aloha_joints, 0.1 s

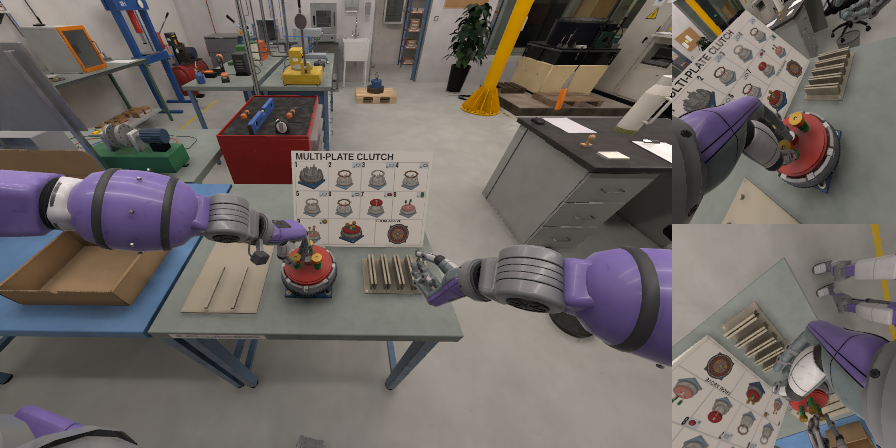R joints 89 57 -108 128 49 -43 -125, 410 -92 1021, 75 57 -33, -36 -6 -93, 14, tips 14 23 124, 24 50 125, 7 52 125, -10 43 56. L joints 98 67 -119 123 46 -36 46, 389 198 981, 0 0 -100, -86 51 0, 15, tips 19 -33 124, 24 -61 124, 5 -64 126, -11 -43 56. Torso joints 540. Base. Head 14 45. Camera 82 19 1438, 69 17 -70, 24 -97 0
[1.702, 1.178, -2.073, 2.139, 0.795, -0.632, 0.811, 0.15, 0.019, -0.033, 0.124, 0.024, -0.061, 0.124, 0.005, -0.064, 0.126, -0.011, -0.043, 0.056, 1.555, 0.999, -1.891, 2.232, 0.851, -0.757, -2.183, 0.14, 0.014, 0.023, 0.124, 0.024, 0.050, 0.125, 0.007, 0.052, 0.125, -0.010, 0.043, 0.056, 0.540, 0.000, 0.000, 0.000, 0.240, 0.779]

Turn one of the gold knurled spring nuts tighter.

[1.788, 1.171, -2.170, 2.095, 0.958, -0.521, 0.572, 0.00, 0.008, -0.061, 0.111, 0.022, -0.049, 0.120, 0.005, -0.046, 0.117, -0.011, -0.043, 0.056, 1.553, 0.998, -1.892, 2.231, 0.850, -0.757, -2.182, 0.14, 0.013, 0.023, 0.124, 0.024, 0.050, 0.126, 0.007, 0.052, 0.125, -0.010, 0.043, 0.056, 0.540, 0.000, 0.000, 0.000, 0.240, 0.779]
